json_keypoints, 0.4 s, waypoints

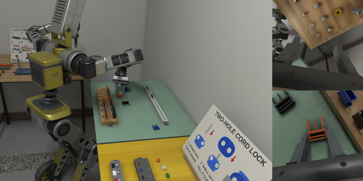R 381 -129 20, -41 -29 -87, -57 82 0, 36. L 381 410 223, 0 0 -100, 98 17 0, 70. Base. Camera -660 -1143 790, 69 57 -45, 66 -74 7
{"right": {"points": [430.0, -94.2, 124.3, 396.9, -151.3, 20.3, 365.0, -105.8, 20.4]}, "left": {"points": [381.0, 409.8, 343.4, 424.9, 417.3, 223.3, 336.6, 401.7, 223.5]}, "base": [0.0, 0.0, 0.000]}

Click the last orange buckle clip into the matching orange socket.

{"right": {"points": [427.7, -99.1, 167.6, 392.3, -144.9, 60.0, 362.5, -110.8, 65.0]}, "left": {"points": [380.9, 409.8, 343.5, 424.8, 417.4, 223.4, 336.5, 401.8, 223.6]}}
